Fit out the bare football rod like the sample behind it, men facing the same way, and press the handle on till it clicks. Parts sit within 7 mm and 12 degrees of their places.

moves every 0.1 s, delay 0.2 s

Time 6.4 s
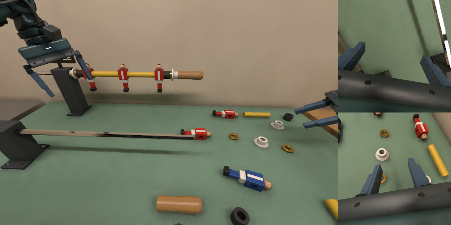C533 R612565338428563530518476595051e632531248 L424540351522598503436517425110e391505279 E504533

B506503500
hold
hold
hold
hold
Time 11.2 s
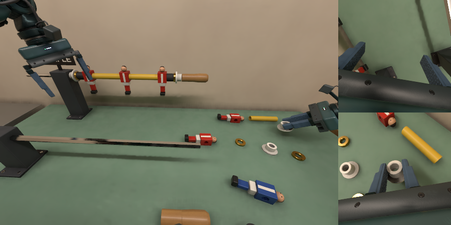C533 R610580348447574542554492584029e631532250 L424540351522598504436517425110e390505280 E504533

R457498484493494484500e497490504
R456497482493494484500e494486509
R456495481493495483500e491480512
R457493479493495483500e488477516
R457492477493494484500e484474519
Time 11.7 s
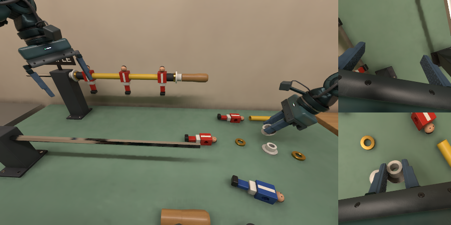C533 R587578340469591526541488590029e629524254 L424540351522598504436517425110e390505280 E504533

R457491476493494484500e480471521
R458489475494495483500e475469522
R460487474494495484500e471470523
R461487473493494484500e466468523
R462486473493494484500
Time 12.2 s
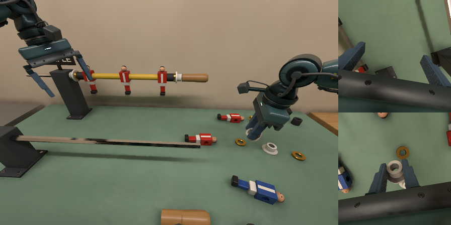C533 R564572327498599513528488595029e617509265 L424540351522598504436517425110e390505280 E504533

R462486473493494483500
R463487474493495483500
R465489476493495484500
R465493480494494484500
R467497484494494485500e445487516
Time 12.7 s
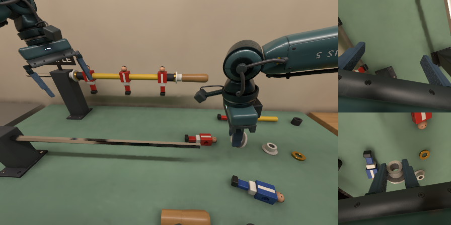C533 R544565313528596501515494599029e593494277 L424540351522598504436517425110e390505280 E504533

R474501490495496488500e453492512
R482504495497497491500e463495507
R491504498e479497503
R497501500499499499500
hold
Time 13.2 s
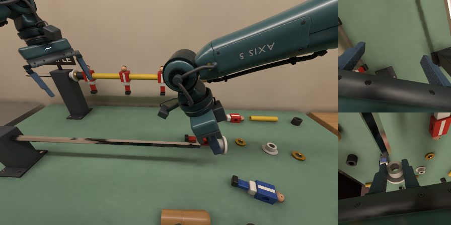C533 R531566308547588497507499600029e571489283 L424540351522598504436517425110e390505279 E504533

hold
R491501499500501500500
R483501499500501499500
R483501499
R487501500
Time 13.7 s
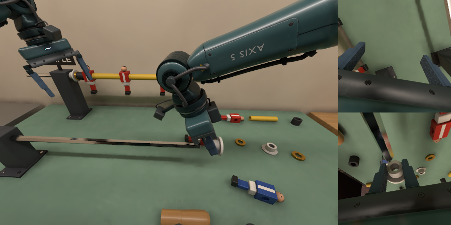C533 R527566308547588497508500600029e567490284 L424540351522598504436517425110e390505280 E504533

R490500500
R490500501
R485500501
R480500501
R477500501
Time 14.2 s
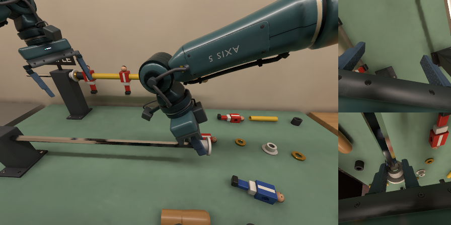C533 R521566308547588497507500600029e561491286 L424540351522598504436517425110e390505280 E504533

R478500501
R485500501
R493500501500500500519
hold
hold
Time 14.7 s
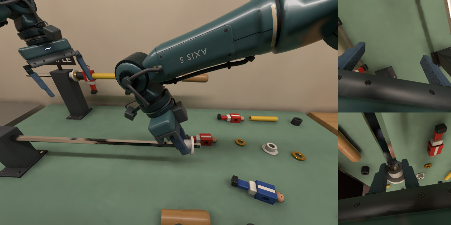C533 R511566309547588497508500600033e553493287 L424540351522598504436517425110e390505280 E504533

R500500500
hold
hold
R495489500500500501500e498495495
R493477501500501503509e501491492
R504471503500504508500e521490492
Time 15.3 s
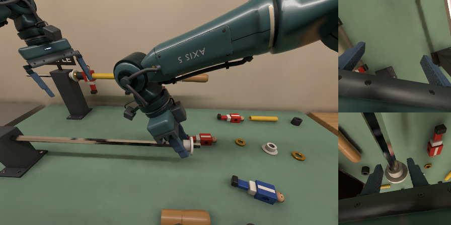C533 R510563309546589497508500600048e553492286 L424540351522598504436517425110e390505279 E504533

R521473507500507513500e543491491
R536484510501509514500
R544496512502509513500
R545507515502509511500
R544515518502510510500
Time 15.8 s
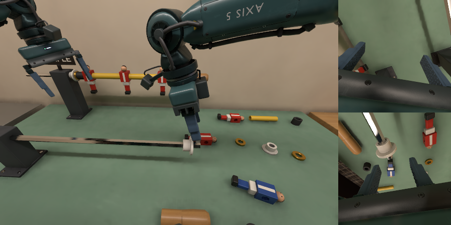C533 R523554313527596494520501598057e575489281 L424540351522598504436517425110e390505280 E504533

R541521520503511509500e544515492
R539524520503511509500e538516492
R538525522503511508500e534519493
R537527524503511507500e530521494
R537527525504512506500
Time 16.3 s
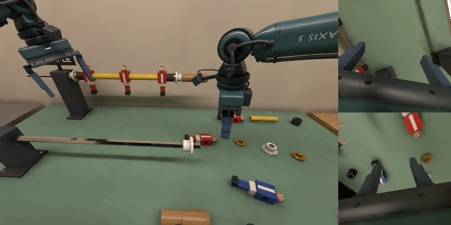C533 R546565323508600495539501592057e598498277 L424540351522598504436517425110e390505280 E504533

R537526524503512505500
R538526524503513504500e521524497
R535526521502513502500e518525499
R525524514501511500500
R514520508501507499500
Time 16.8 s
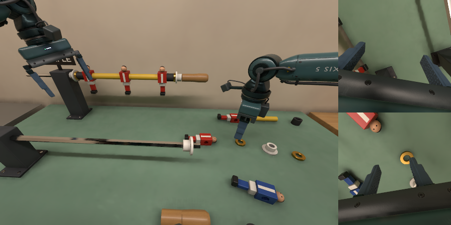C533 R566580336499600500559501581057e610511275 L424540351522598504436517425110e390505279 E504533

R506512503500504499500
hold
hold
hold
hold
R499508499
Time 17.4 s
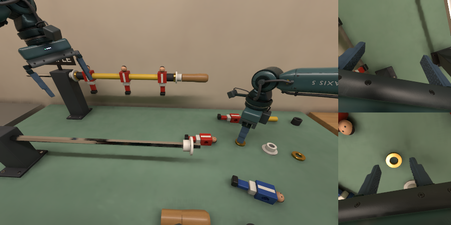C533 R570585338500600500565500576057e611514276 L424540351522598504436517425110e390505280 E504533

R499516499
R500519498e503512503
R501517498e505515502
R500510499e504510501
R500503500
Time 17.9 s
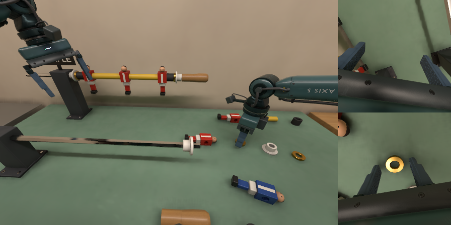C533 R570593337500600500565500576057e612518277 L424540351522598504436517425110e390505280 E504533

hold
R500500500500500500466
R500501500
hold
hold
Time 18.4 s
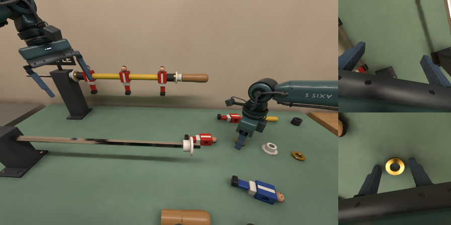C533 R569593337500600500565500576047e613519277 L424540351522598504436517425110e390505280 E504533

hold
hold
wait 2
R500492500501499502500
R498483499501499505500
R494479497501500510500
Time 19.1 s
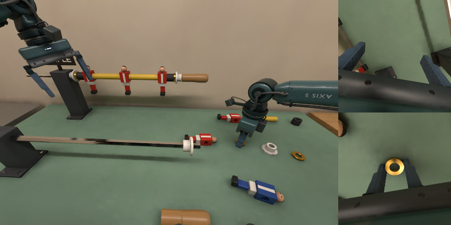C533 R569593337500600500564500576034e613519277 L424540351522598504436517425110e390505279 E504533

R490483494501500514500
R487488491501499517500
R485492490501498518500
R483495489501498518500
R482496489501499518500
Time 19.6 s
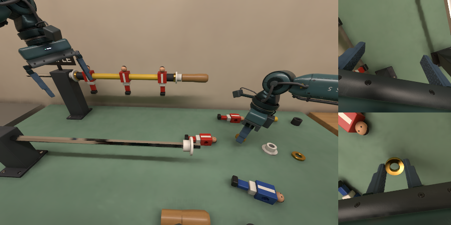C533 R565585334476597502562513577034e620522269 L424540351522598504436517425110e390505280 E504533

R482497488501499518500
R482497488502499518500
R483497488502499518500
R483496487502499518500
R483495486502498518500
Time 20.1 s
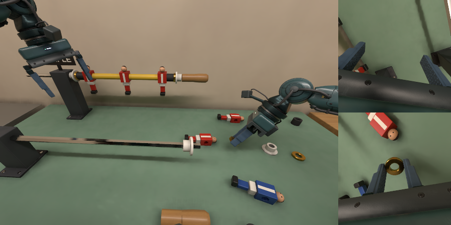C533 R555583328446584504553530579034e627530261 L424540351522598504436517425110e390505280 E504533

R484495486502498518500
R485493486502499518500
R486493486502499518500
R486492484502499518500
R487491484502499518500
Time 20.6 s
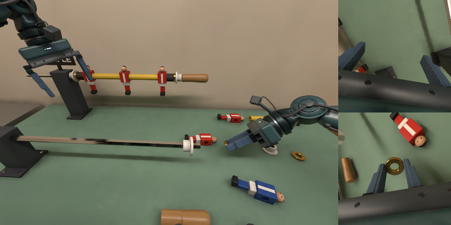C533 R546580320421561506539542582034e631538253 L424540351522598504436517425110e390505279 E504533

R487490483502499518500
R488489483502498517500
R488489482502498517500
R488489482502499518500
R486488482502500518500
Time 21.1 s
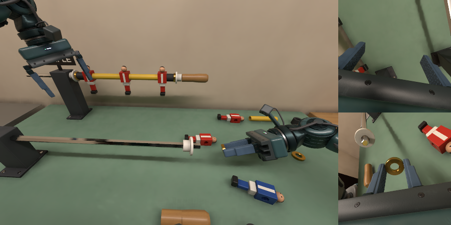C533 R539574312405532506522549584034e633544246 L424540351522598504436517425110e390505280 E504533

R484489484502500517500
R483492490502500513500
R484495495502499509500
R491498497501499505500
R497499499
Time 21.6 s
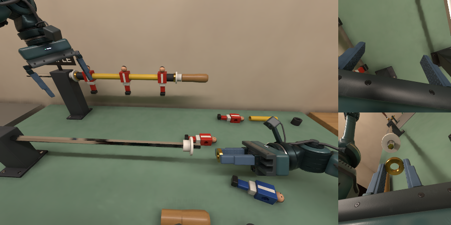C533 R530569304400502506506550587034e633549245 L424540351522598504436517425110e390505280 E504533

hold
hold
R495496504500501500500e498496507
R489492508
R486491510
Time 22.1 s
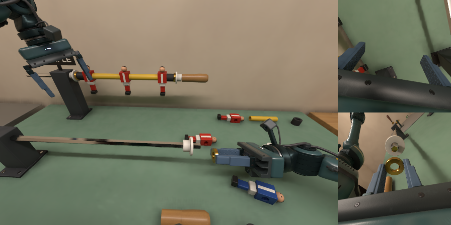C533 R528568304400500507506550587034e633548247 L424540351522598504436517425110e390505280 E504533

R487492509
R489495505500501501500
R491497502
R492499501
R492500501
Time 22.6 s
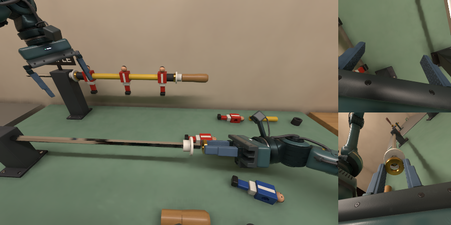C533 R521565308400499508506550587034e631549253 L424540351522598504436517425110e390505280 E504533

R490501501
R488500501
R488500501
R488500501
R491500501
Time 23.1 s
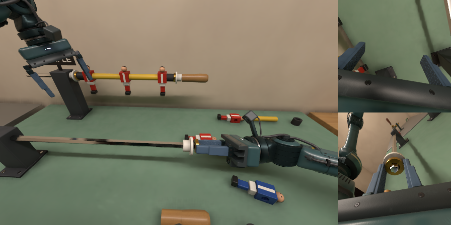C533 R516565308400499508506550587034e629550258 L424540351522598504436517425110e390505280 E504533

R496500500500500500520
R499500500
hold
hold
hold
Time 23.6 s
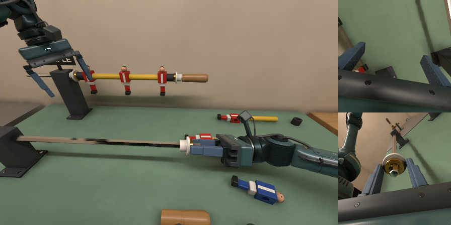C533 R514565308400499508506550587054e628551260 L424540351522598504436517425110e390505279 E504533

hold
R510500499500499498500
R521501499501498496500
R526503501503497491500
R526504503504495486500
R527505506504494483500
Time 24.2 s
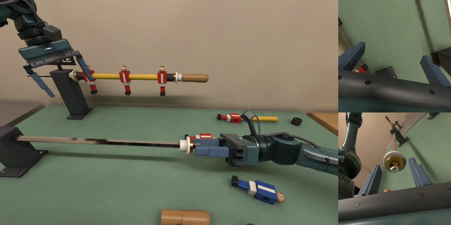C533 R521565308400506505507547588054e630547255 L424540351522598504436517425110e390505280 E504533

R528506508504494482500e500480497
R528506510505494483500
R527506512505494483500
R528507513504494483500
R529506514504493483500
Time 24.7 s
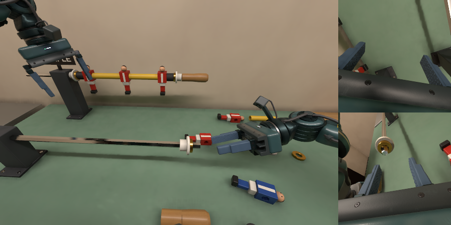C533 R535567312406534497510538592054e631538254 L424540351522598504436517425110e390505280 E504533

R529506515505493483500
R530506516505494483500
R531506516505494483500
R532506517505494483500e493486511
R533505517505494483500
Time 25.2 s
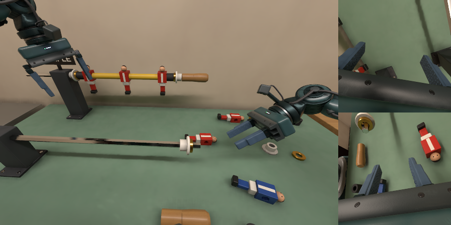C533 R551571320422562490509527596054e628532259 L424540351522598504436517425110e390505280 E504533

R533505517505494483500
R535505518505494483500
R535504518505493483500
R536504518505494483500
R537503518505494483500
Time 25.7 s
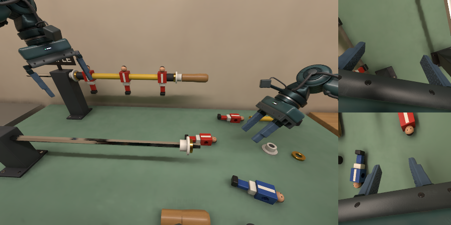C533 R571574330450586489503515599054e624527265 L424540351522598504436517425110e390505280 E504533

R539502519505494482500e490488511
R539502519505494483500
R539501520505493483500
R540501520505493483500
R541500520505494483500
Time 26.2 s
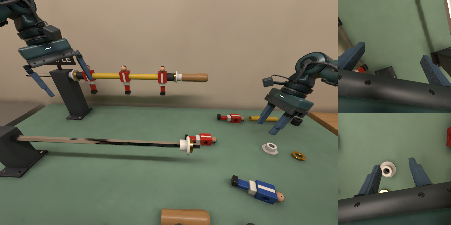C533 R590575339477597492496507600054e620522270 L424540351522598504436517425110e390505280 E504533

R541500519505494483500
R541500520505494483500
R542499521505494483500e492496508
R542499521505493482500e491494508
R542498521505493483500
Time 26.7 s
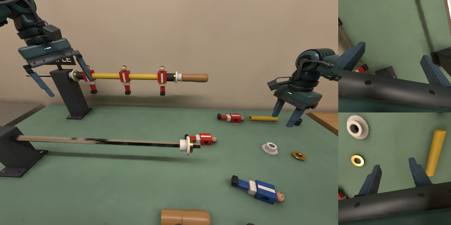C533 R613575350510600500485501599054e615520275 L424540351522598504436517425110e390505280 E504533

R541499521506494483500
R541501521506494483500
R538505520505493483500
R534508518505494484500e500513505
R525512513504495487500
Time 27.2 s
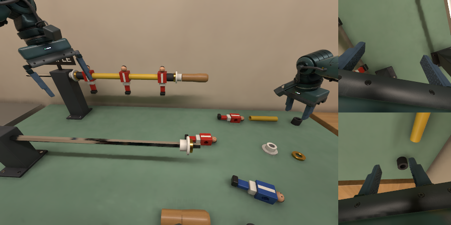C533 R636574361540591512473499596054e612521279 L424540351522598504436517425110e390505280 E504533

R516513508503496491500
R507508504502498495500
hold
hold
hold
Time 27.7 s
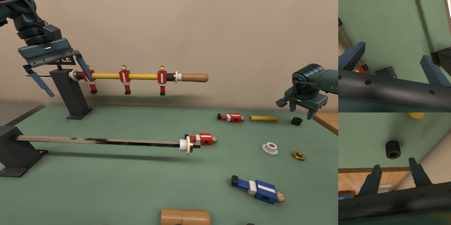C533 R645579366554582520466500594054e613525280 L424540351522598504436517425110e390505280 E504533

R502508501
R504515501
R506520502
R506520502
R505518502
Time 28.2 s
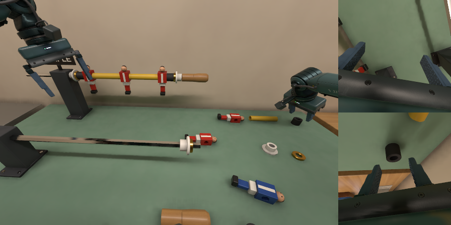C533 R647583366554582520466500594054e613528281 L424540351522598504436517425110e390505279 E504533

R504514502
R502508501
hold
R500500500
R500500500500500500465
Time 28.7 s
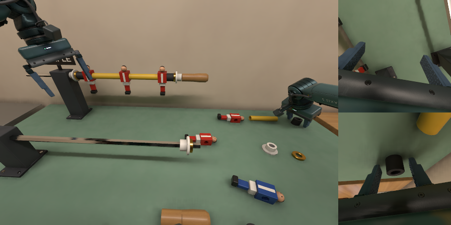C533 R649591367554582520466500594054e612531282 L424540351522598504436517425110e390505279 E504533

hold
R500501500
hold
hold
hold
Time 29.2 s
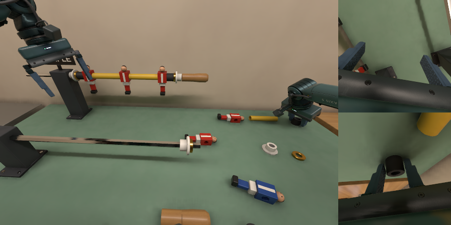C533 R649591367554582520466500594031e612531282 L424540351522598504436517425110e390505280 E504533

hold
hold
R497489498499501502500
R491479496498502505500
R479477489497504510500
R468483482496505515500
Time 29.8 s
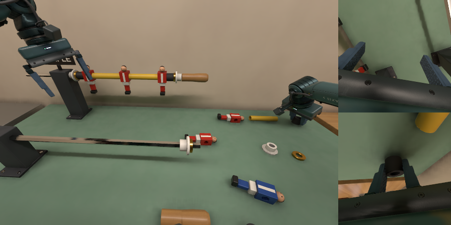C533 R647586366551584518467500595030e612529282 L424540351522598504436517425110e390505279 E504533

R460488478496506517500
R455493475495506518500
R452496473495506518500
R450497473495506518500
R449497472494506518500
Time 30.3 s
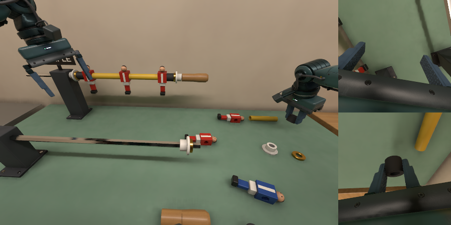C533 R625580354525597507478498597030e617524275 L424540351522598504436517425110e390505280 E504533

R448497472494506518500e508498489
R448497473495507518500e508498488
R449496473495507518500
R449495472494506518500
R450493472494506518500
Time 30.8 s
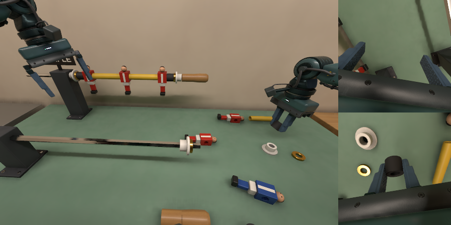C533 R598579340493600498489502599030e621524268 L424540351522598504436517425110e390505280 E504533

R450492473494506518500
R451491473494506519500
R452490473495506519500e508504487
R454489473495506518500
R454489474494506518500
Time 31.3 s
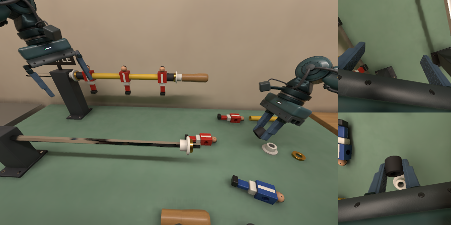C533 R571574326461591491498509600030e625527262 L424540351522598504436517425110e390505279 E504533

R454489475494506518500
R455489475495506518500
R455489475495506518500
R455490478495506519500e504506493
R457493482495506518500
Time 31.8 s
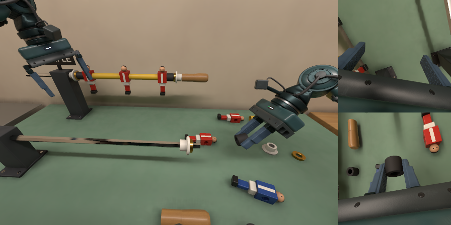C533 R546568312433573489504519598030e629531257 L424540351522598504436517425110e390505280 E504533

R465496488496505514500
R473499494497503510500
R485500498
R495501500500501502500
hold
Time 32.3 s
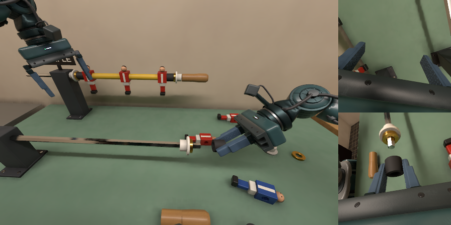C533 R530566307418556490506526596030e629533258 L424540351522598504436517425110e390505279 E504533

hold
R493501501
R486501501
R485501501
R489501501
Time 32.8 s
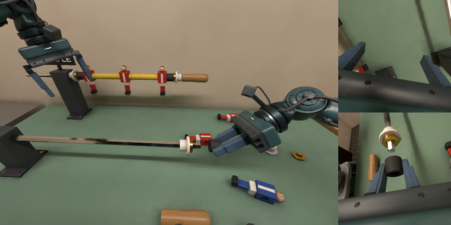C533 R526566307417555491507526596030e628533260 L424540351522598504436517425110e390505279 E504533

R492500500
R492500500
R490500501
R488500501
R485499501
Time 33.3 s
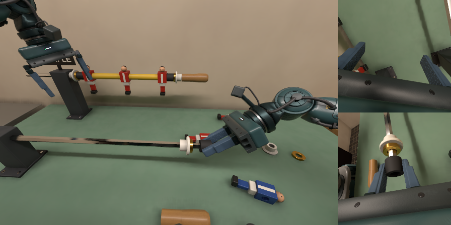C533 R521567307417555491507526596030e625532264 L424540351522598504436517425110e390505280 E504533

R483500501e492494512
R481500501e489491514
R482500502
R487500501
R494500501500500500520
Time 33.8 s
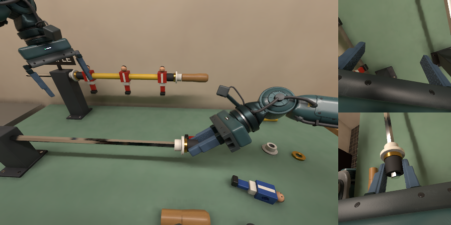C533 R511567308417556491507526596030e621529271 L424540351522598504436517425110e390505280 E504533

hold
hold
hold
hold
hold
